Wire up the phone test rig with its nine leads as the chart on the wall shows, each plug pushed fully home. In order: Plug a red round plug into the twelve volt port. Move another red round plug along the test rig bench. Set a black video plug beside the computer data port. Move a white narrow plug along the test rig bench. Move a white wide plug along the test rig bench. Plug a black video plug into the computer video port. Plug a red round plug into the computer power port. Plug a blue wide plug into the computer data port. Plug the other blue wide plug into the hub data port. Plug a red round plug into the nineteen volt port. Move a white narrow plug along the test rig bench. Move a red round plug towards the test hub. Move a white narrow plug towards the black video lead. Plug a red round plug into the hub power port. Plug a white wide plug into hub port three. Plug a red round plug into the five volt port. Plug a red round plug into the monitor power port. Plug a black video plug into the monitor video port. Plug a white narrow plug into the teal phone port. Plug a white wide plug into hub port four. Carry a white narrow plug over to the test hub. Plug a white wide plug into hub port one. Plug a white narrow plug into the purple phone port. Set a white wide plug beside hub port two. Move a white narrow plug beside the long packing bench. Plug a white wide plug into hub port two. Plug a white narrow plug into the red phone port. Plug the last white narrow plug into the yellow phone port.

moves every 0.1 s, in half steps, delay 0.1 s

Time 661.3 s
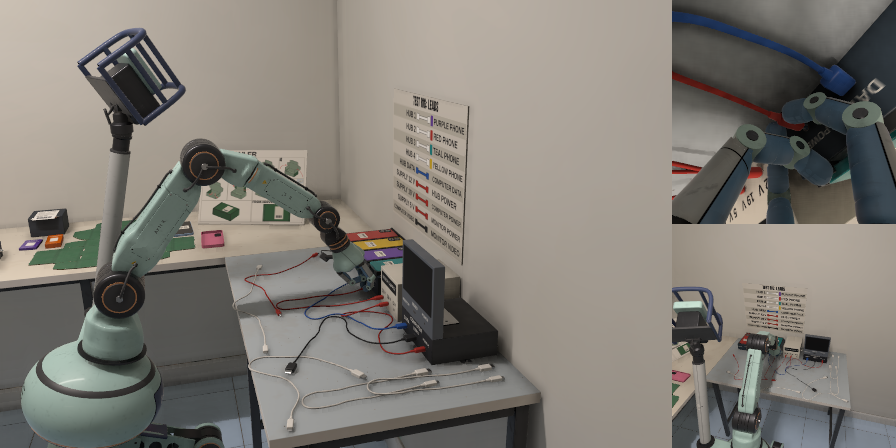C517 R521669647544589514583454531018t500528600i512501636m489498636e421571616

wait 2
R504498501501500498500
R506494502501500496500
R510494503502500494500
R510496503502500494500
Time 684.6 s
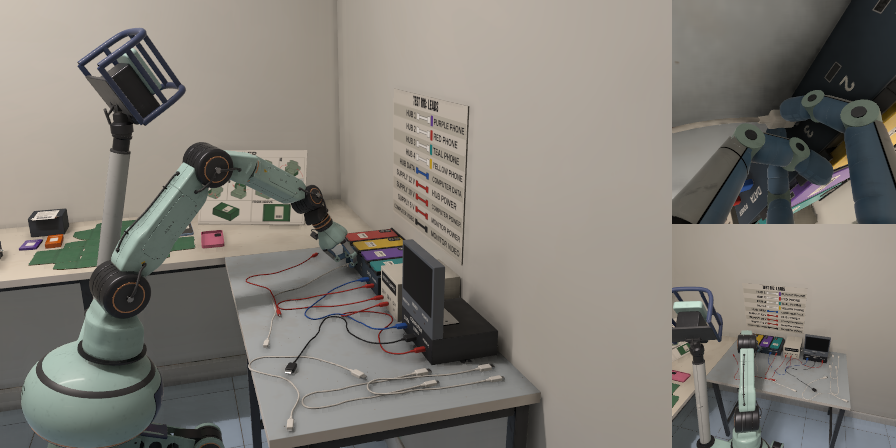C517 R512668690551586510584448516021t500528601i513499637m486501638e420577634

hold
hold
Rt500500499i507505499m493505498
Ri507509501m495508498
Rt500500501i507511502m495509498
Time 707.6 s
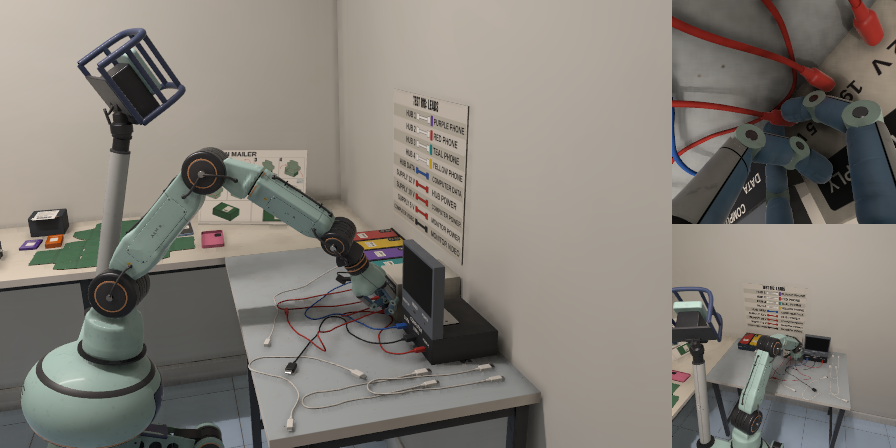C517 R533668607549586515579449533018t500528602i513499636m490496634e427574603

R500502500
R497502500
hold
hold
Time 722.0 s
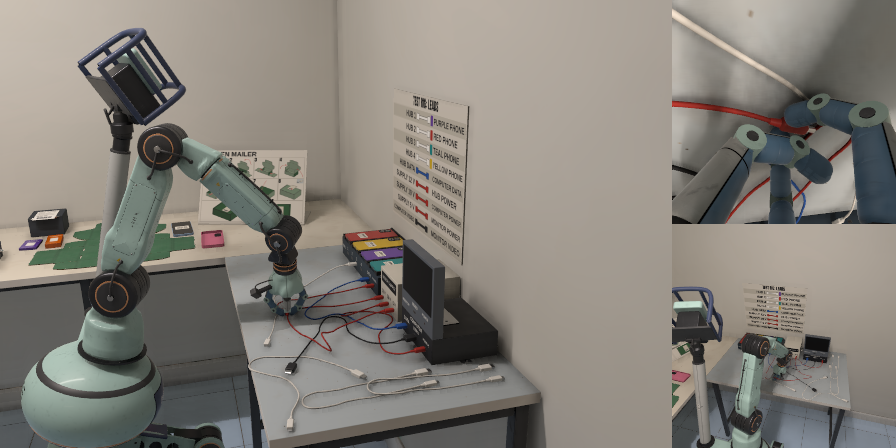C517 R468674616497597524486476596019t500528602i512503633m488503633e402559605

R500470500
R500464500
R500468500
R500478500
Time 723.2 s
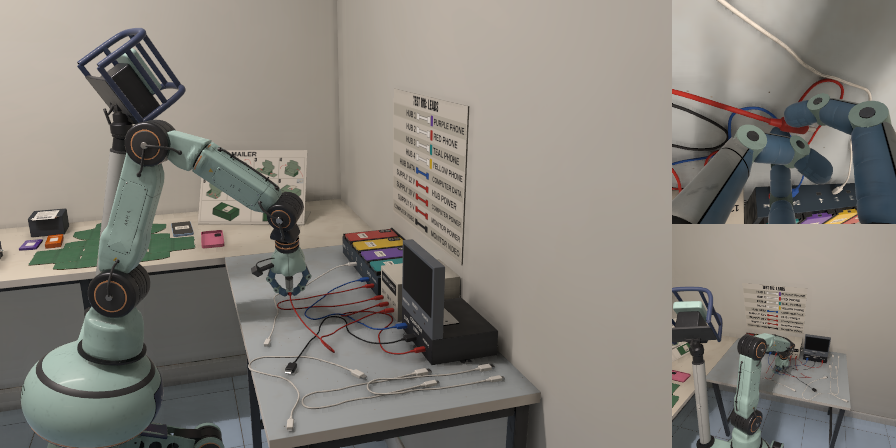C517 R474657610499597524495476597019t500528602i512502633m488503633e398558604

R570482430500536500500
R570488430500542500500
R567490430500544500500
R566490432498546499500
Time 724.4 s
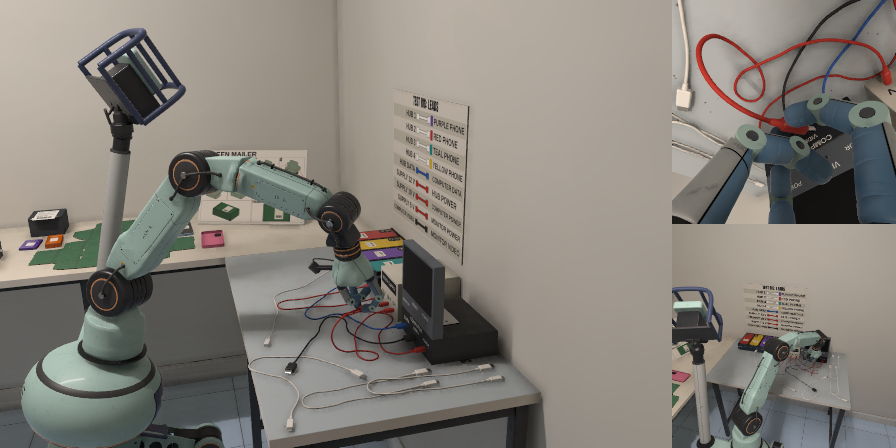C517 R518648565519597514580476555019t500528602i512502633m488503633e427575588

R569490431498542499500
R569488431500538497500
R567490434501534498500
R553492450500524500500
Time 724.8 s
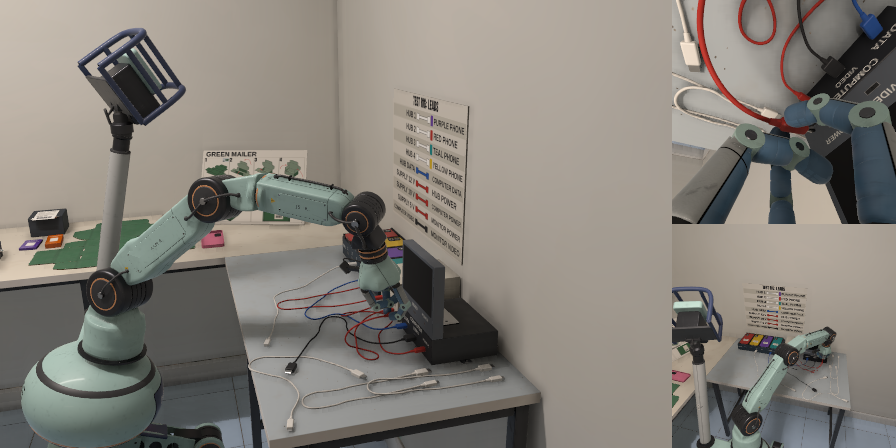C517 R533646550522597508592476530019t500528602i512502633m488503633e439590578

R536496467498514499500
R518498486
R505498496
R500498500
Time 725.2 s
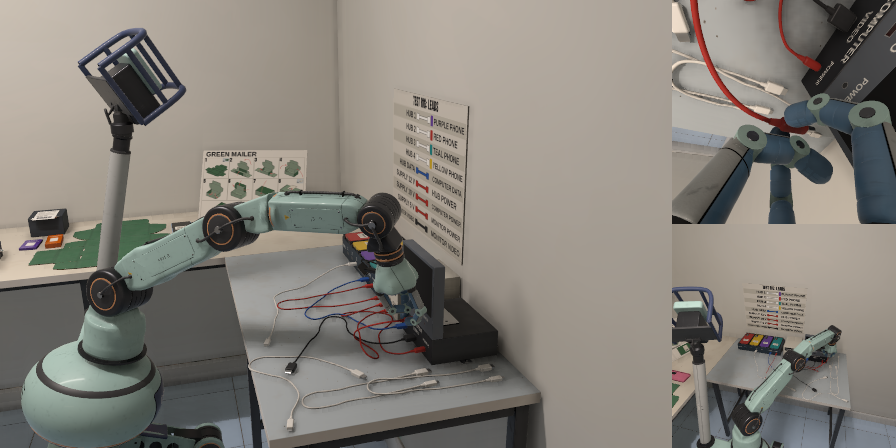C517 R537645545523597506594476524019t500528602i512502633m488503633e444599574

hold
R500502503
R501506508501502498500
R500512517
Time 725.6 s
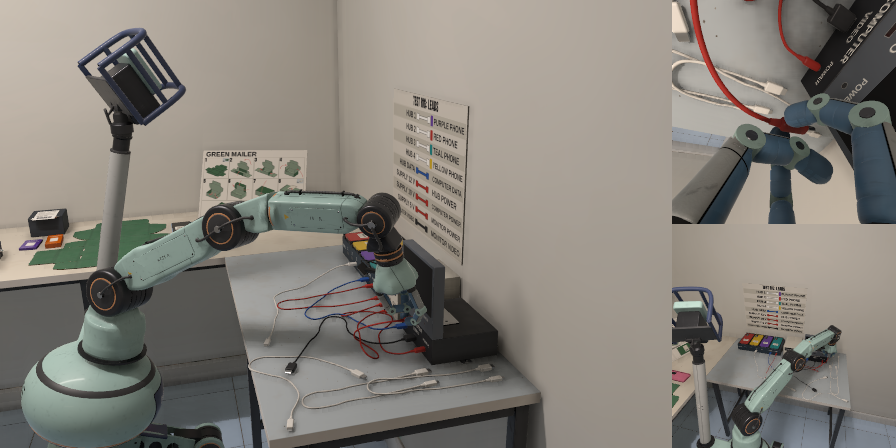C517 R538646546524597506594475524019t500528602i512502633m488503633e443598575

R496520529501502496500
R496526539501504491500
R497530542501504491500
R500532537501504491500
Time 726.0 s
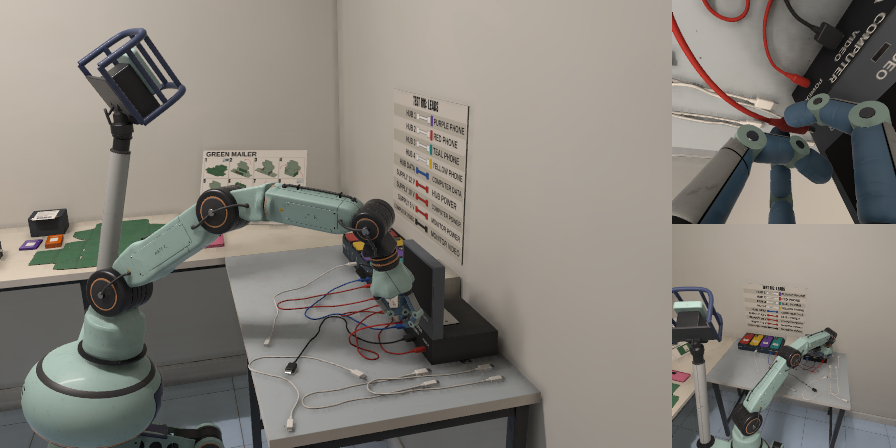C517 R537651554529596507593471521019t500528602i512502633m488503633e439589581

R505526523
R509518509
R508512503501500498500
hold
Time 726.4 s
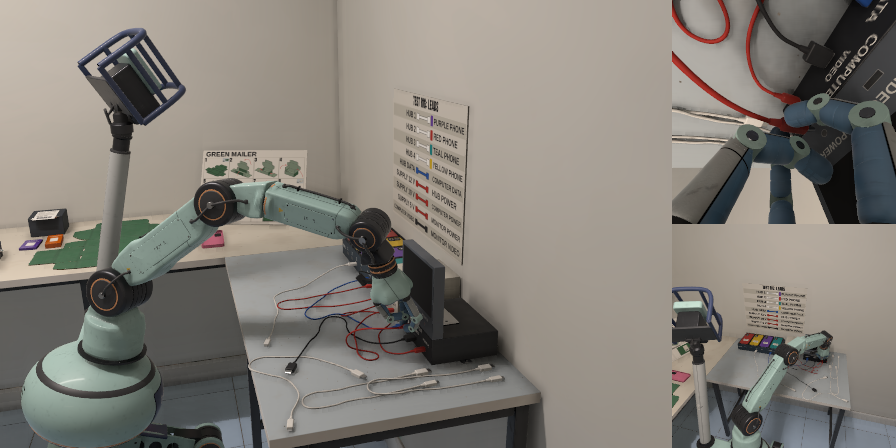C517 R539656557531595507593468520019t500528602i512502633m488503633e438588583

hold
hold
R508498499500498497500t500500501
R514496498
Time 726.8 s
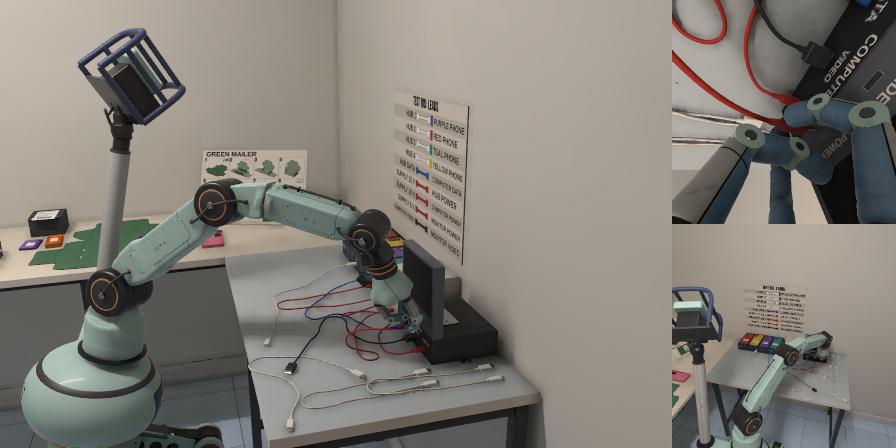C517 R539655557532594507592467520019t500528602i512502633m488503633e438588583

R514498500501498498500
R513502502t500500498
R510500503
R510500503500500497500
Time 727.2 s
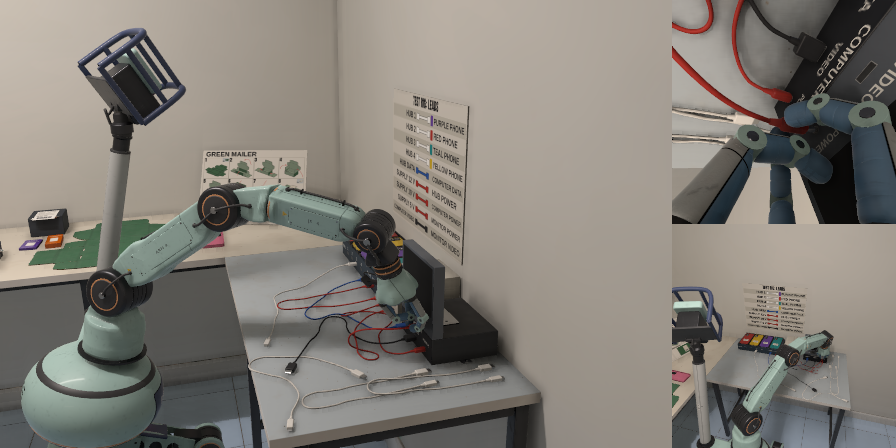C517 R542655557533594508592466521019t500528601i512502633m488503633e440591582

R508500503501500491500
R506500502504500488500
R506498502503500485500
R506500502504500483500
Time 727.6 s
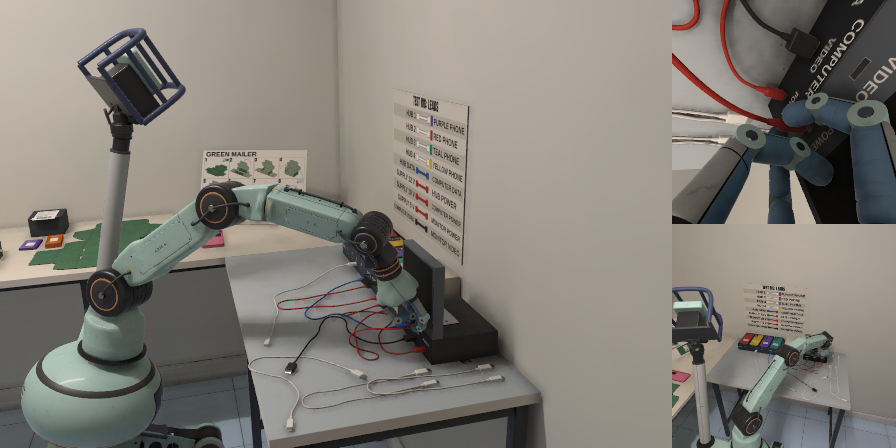C517 R544655557540591510589459520019t500528600i512500633m488501633e438588582

R504500501
hold
hold
hold
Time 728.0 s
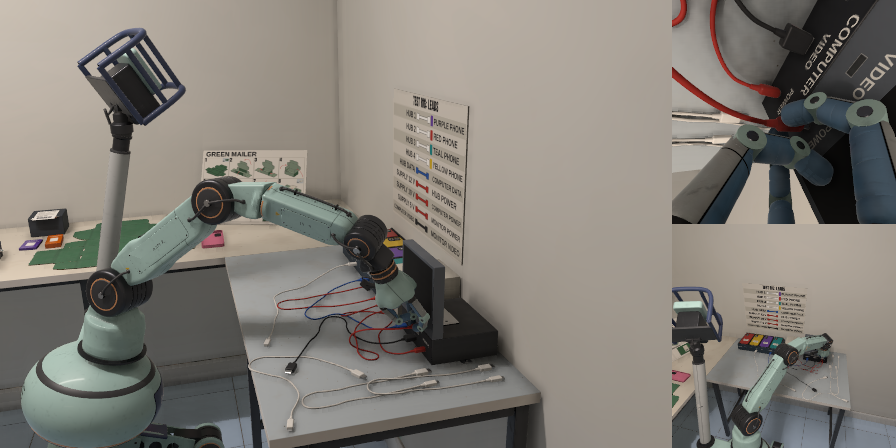C517 R544655558544589511587455520019t500528600i512500632m488501633e437586583

Rt500500499i488500499m511499499
Ri488500498m512499498
Ri488500497
Rt500500501
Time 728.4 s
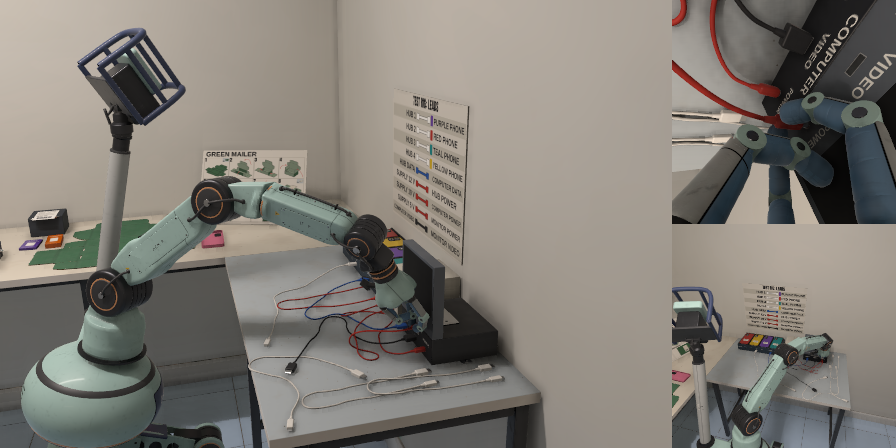C517 R544655558544589511587455520018t500528599i511499635m488501636e437586583

Ri488501494
Rt500500502
Rt500500502
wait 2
R504498501504500498500
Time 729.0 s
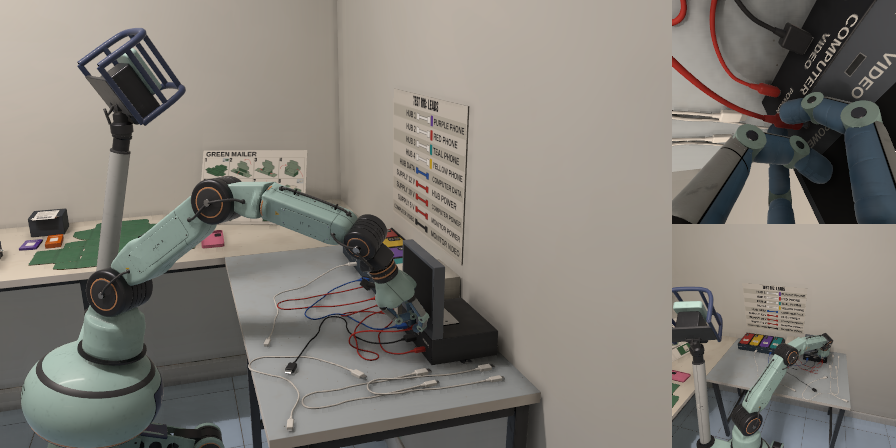C517 R544655558544589511587455520018t500528602i511499635m488500636e437586583

R509496501510500497500
R509496501516500499500
R509498501518500498500
R509500501505500496500
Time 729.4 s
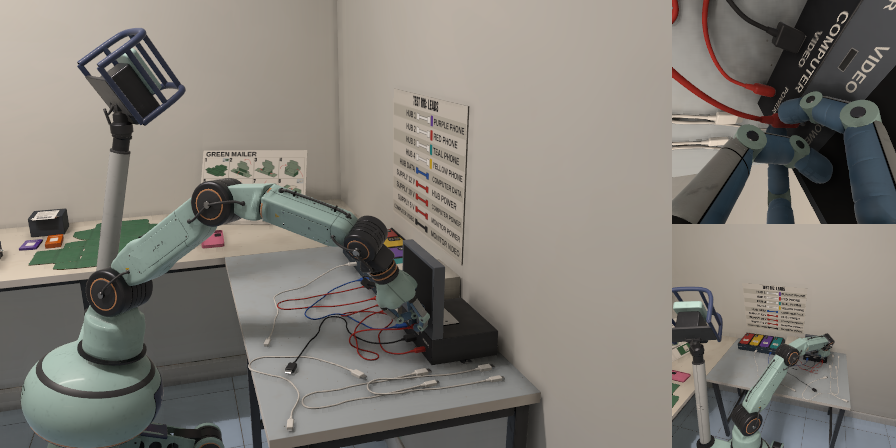C517 R545654558545588518586452516018t500528602i511497635m488499636e438588580

R508502503487500493500
R507500505475500490500
R505500506473500490500
R505500503482500494500
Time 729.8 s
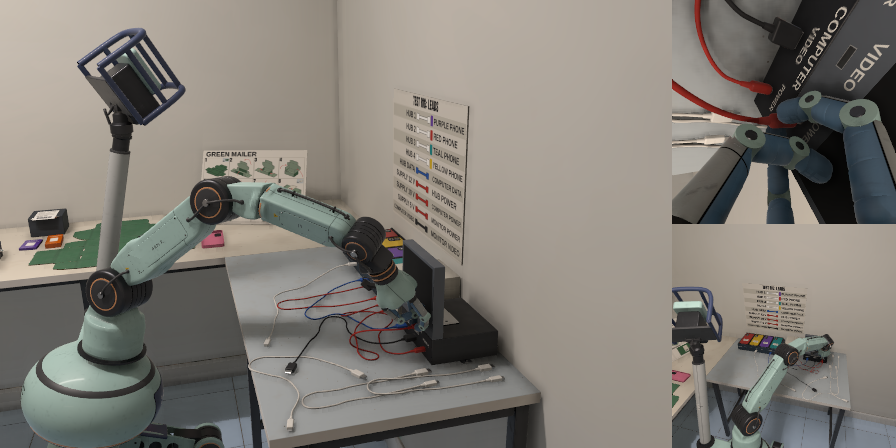C517 R546654558550586510584449521019t500528602i511496634m488499636e435584584

hold
R506500502507500500500
R506500502516500502500
R506502499513500502500
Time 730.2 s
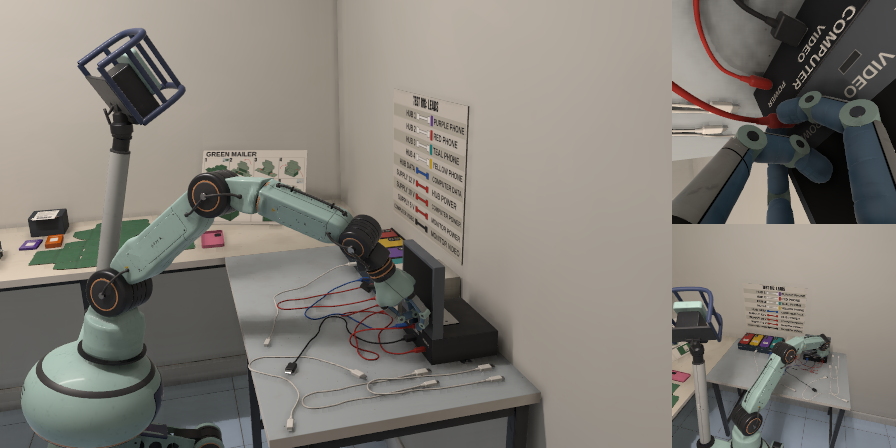C517 R546654558551586509583449521018t500528602i511496634m488499636e436584584

R504502501
hold
hold
R500502500
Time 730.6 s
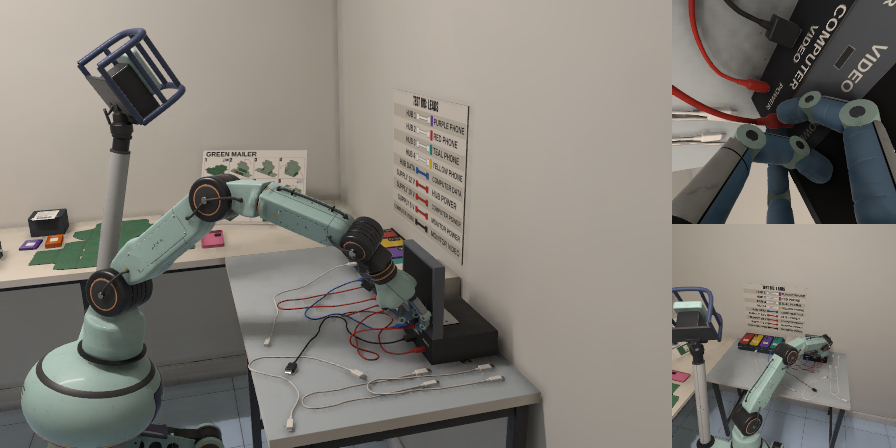C517 R546654558550586512584448519019t500528602i511496634m488499636e436585583

R497502500
R498502499
hold
hold
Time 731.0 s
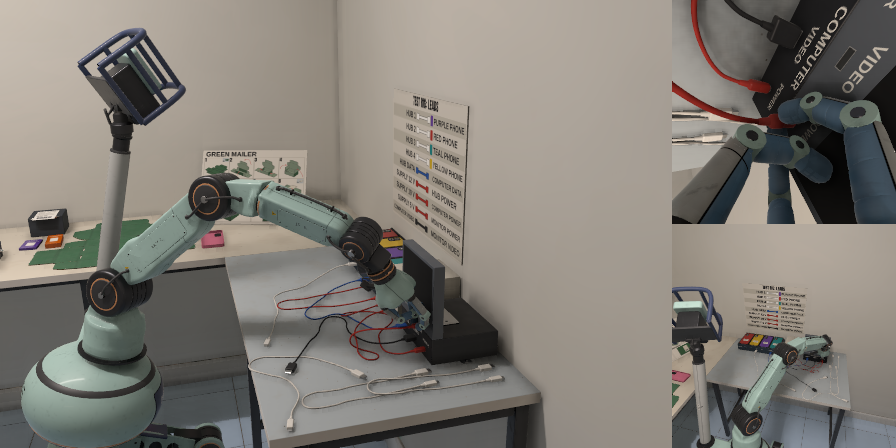C517 R546654558550586512583448519018t500528602i511498635m488500636e436585583

Rt500500498i508504504m493504502
Ri512511506m489509504
Ri513514508m488512506
Ri512512506m489510506
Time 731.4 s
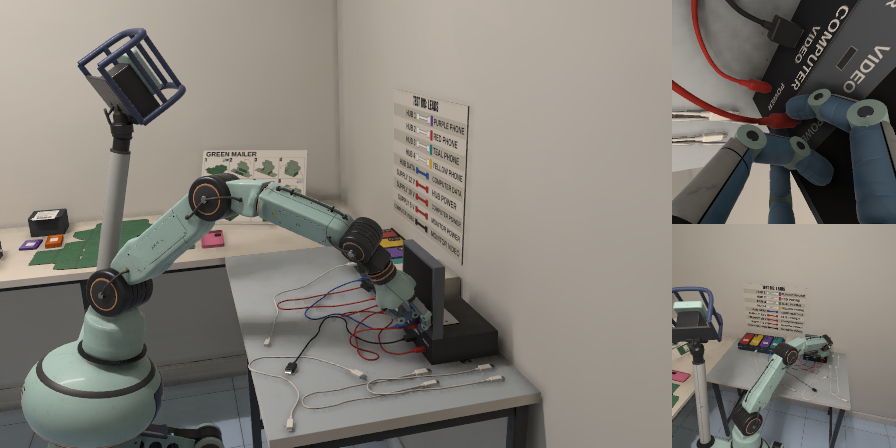C517 R546654558550586512584449519031t500528600i520505640m480507640e436585583

Rt500500501i503507505m498504504
Ri499506504m504502503
Rt500500502i495506503m509500502
R503500502i493507502m510500501
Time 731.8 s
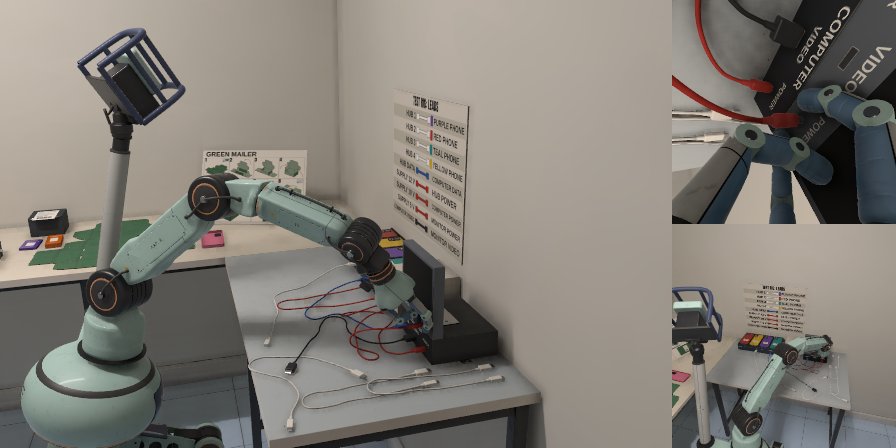C517 R545654558550586512583448519034t500528602i523508645m480510644e435584583

Ri491507501m509500501
Ri492508499m504500500
hold
hold
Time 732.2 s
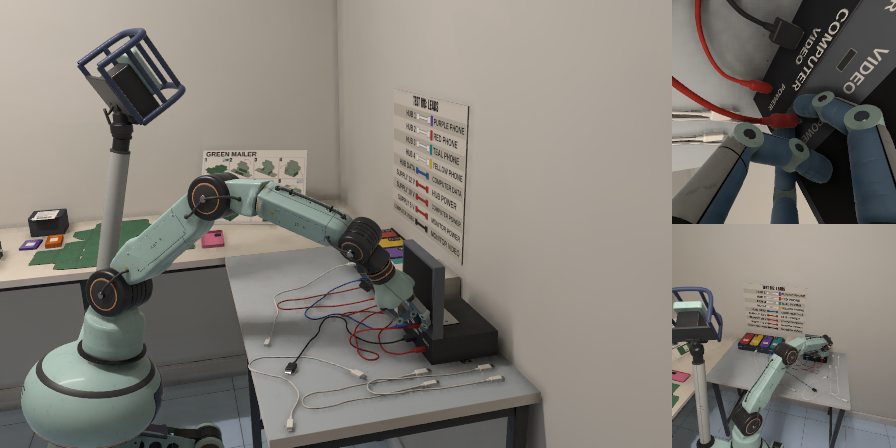C517 R545654558550586513583448520026t500528603i516509644m487509645e435584583

R497500498499502504500
R488498496498502506500
R475494494497500510500i511497499m492500499
R466492493497500515500i515492498
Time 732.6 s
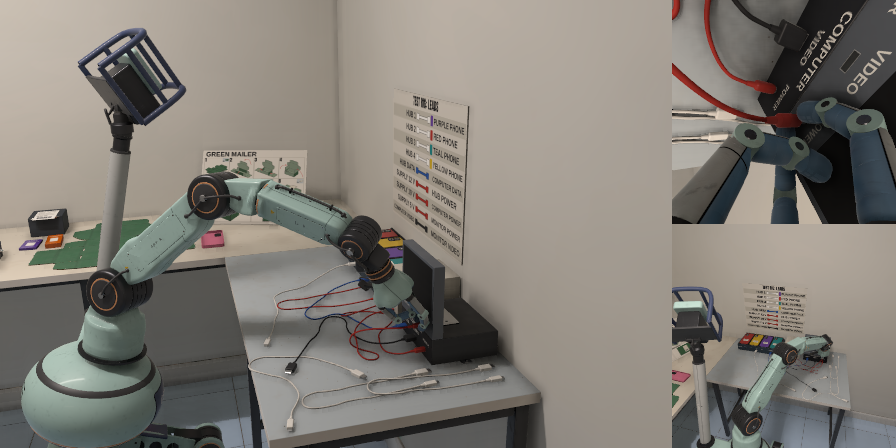C517 R542653557546588511585452520028t500528603i516513644m485509644e434583583

R477494494497500510500i510494500m495500500
Ri499501502m499501502
Ri494503503m501501502
R500500500i493502502
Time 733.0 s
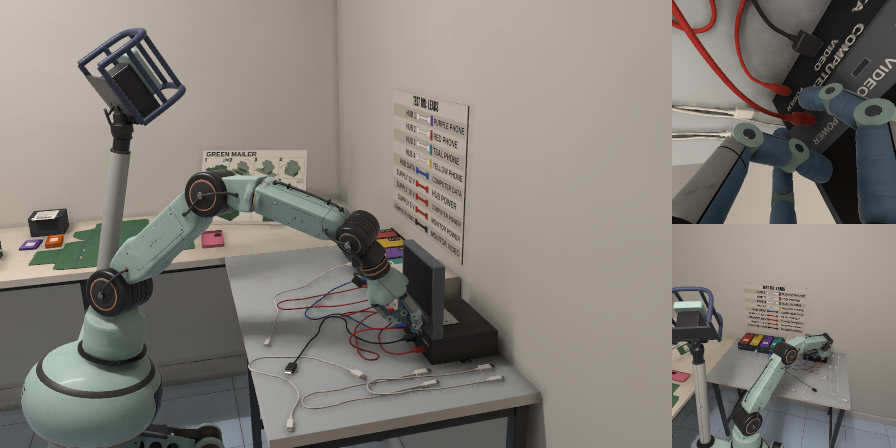C517 R539653556542590510588456521034t500528603i523509645m480510646e434583583

R493498500i496501501
R486496500499498502500m501500501
R487498498498498503500
R494500498
